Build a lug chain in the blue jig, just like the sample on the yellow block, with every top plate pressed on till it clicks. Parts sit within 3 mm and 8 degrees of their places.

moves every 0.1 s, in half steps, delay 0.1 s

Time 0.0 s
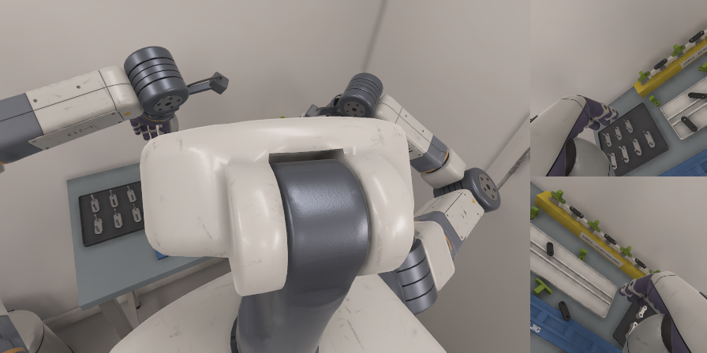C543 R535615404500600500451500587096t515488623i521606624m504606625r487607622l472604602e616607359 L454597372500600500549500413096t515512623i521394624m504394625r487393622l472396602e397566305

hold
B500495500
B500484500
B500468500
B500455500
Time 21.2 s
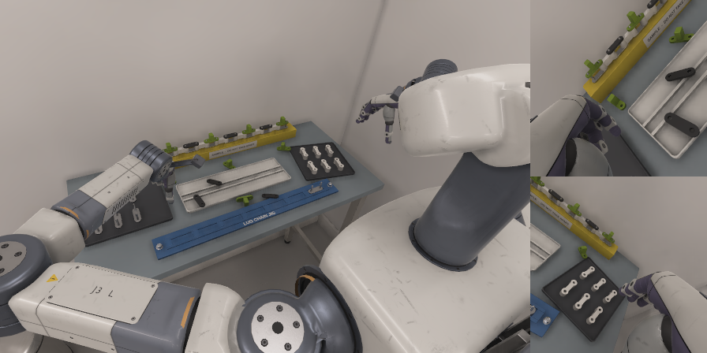C543 R588615433500600500451500587096t515488623i521606624m504606625r487607622l472604602e669607389 L437655396501600500527499404033t515487624i515420625m506457574r490460566l479461560e423595292

L401506475500474500500e496502468
L417518478499478502500e498506477
L434530482500482503500
L459538487499486502500
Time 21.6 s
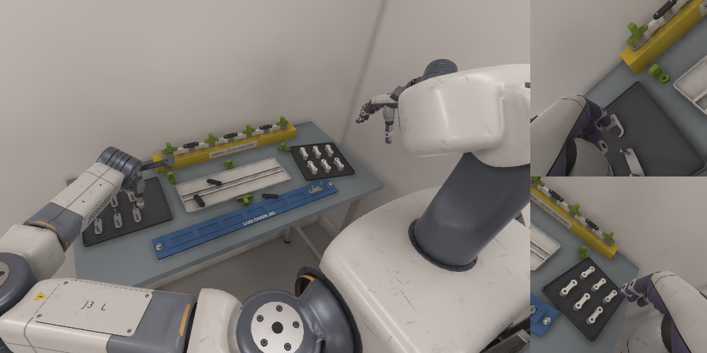C543 R588615433500600500451500587096t515488623i521606624m504606625r487607622l472604602e669607389 L419658391501600500542500409033t515487624i515420625m506457574r490460566l479461560e423597287

L481538495
L496526499
L500514500502500501500
hold
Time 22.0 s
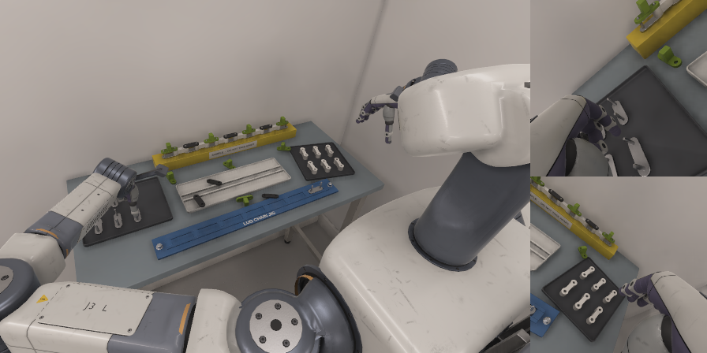C543 R588615433500600500451500587096t515488623i521606624m504606625r487607622l472604602e669607389 L417664390500600499545499411033t515487624i515420625m506457574r490460566l479461560e423599287

hold
hold
L496510507
L493520515
L495530512
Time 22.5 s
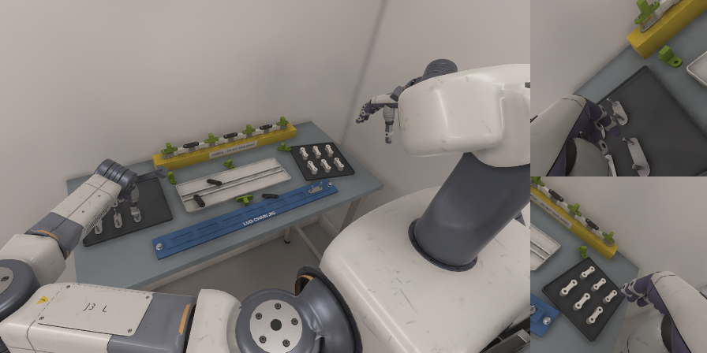C543 R588615433500600500451500587096t515488623i521606624m504606625r487607622l472604602e669607389 L416665391500600500545500411033t515487624i515420625m506457574r490460566l479461560e423600288

L499530504
L498526499
L498520499
L500514500
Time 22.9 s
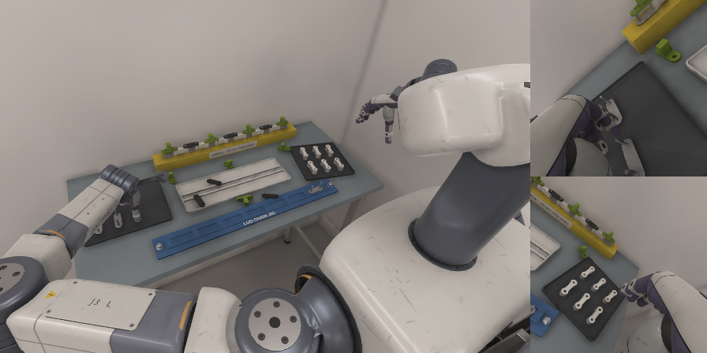C543 R588615433500600500451500587096t515488623i521606624m504606625r487607622l472604602e669607389 L416671392500600500545500411033t515487624i515420625m506457574r490460566l479461560e423602290

hold
hold
hold
Lt500495500i500505500
hold
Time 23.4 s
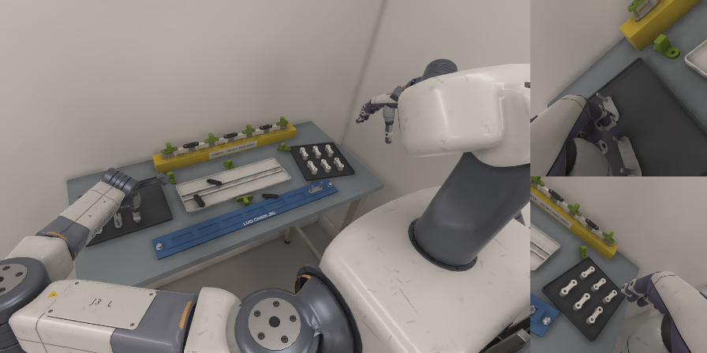C543 R588615433500600500451500587096t515488623i521606624m504606625r487607622l472604602e669607389 L416672392500600500545500411033t515487624i515420625m506457574r490460566l479461560e423602290

Lt500495500i500505500
Lt500496500i500505500
Lt500501500
Lt500498500i500502500
Lt500495499i500504499m500500497r500499498l500499498
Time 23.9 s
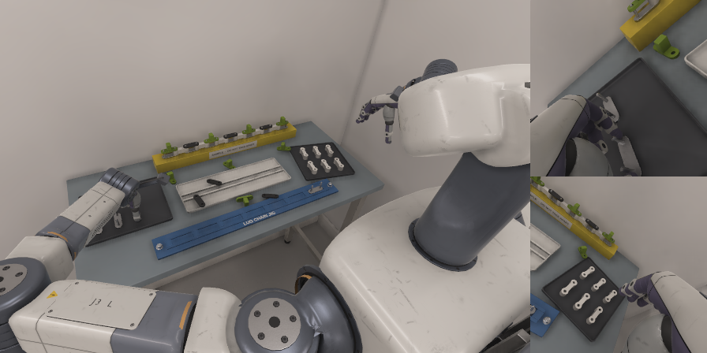C543 R588615433500600500451500587096t515488623i521606624m504606625r487607622l472604602e669607389 L416672392500600500545500411027t515483625i515426626m506457574r490460566l479461560e423602290

Li500503499r500500497l501500497
Lt500493499i500505499m500500497
Lm500500497r500500497l500500498
Lm500500497l500500498
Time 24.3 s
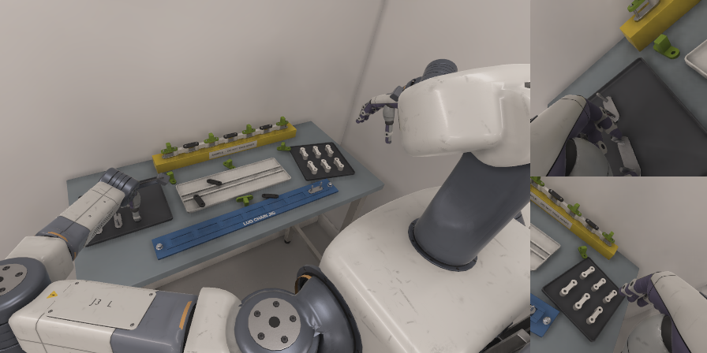C543 R588615433500600500451500587096t515488623i521606624m504606625r487607622l472604602e669607389 L416672392500600500545500411025t515481624i515425625m506456570r490460562l479461557e423602290

Lt501495500m500500497l500499498
L501490498r500499499
L503476500
L517464504500504500500e499480502
